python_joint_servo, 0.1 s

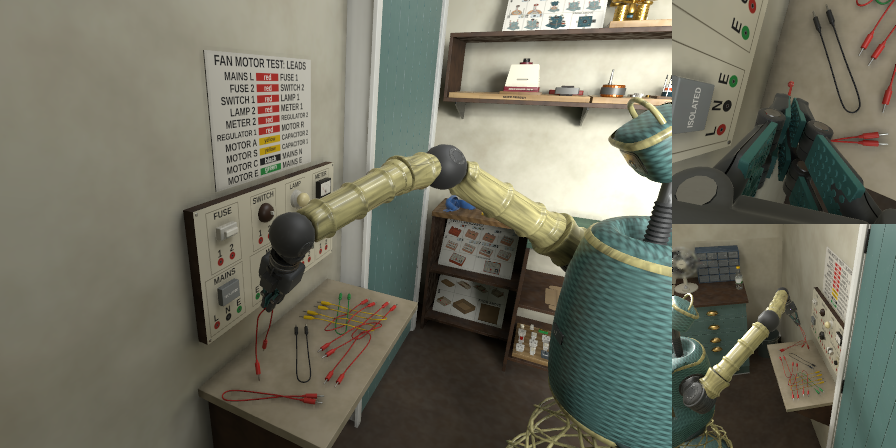R joints 123 -7 57 62 -71 -87 -11, 885 156 1021, 32 -38 -87, -86 28 -44, 2. Torso joints 481. Base. Camera 617 921 1500, 15 -93 -34, -99 -17 2
arm.servo_j([2.149, -0.128, 0.987, 1.079, -1.247, -1.512, -0.191])
arm.gripper.move(0.002)
torso.move(0.481)
base.move(0.000, 0.000, 0.000)

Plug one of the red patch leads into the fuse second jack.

arm.servo_j([2.067, -0.105, 1.079, 1.031, -1.064, -1.645, -0.281])
arm.gripper.move(0.000)
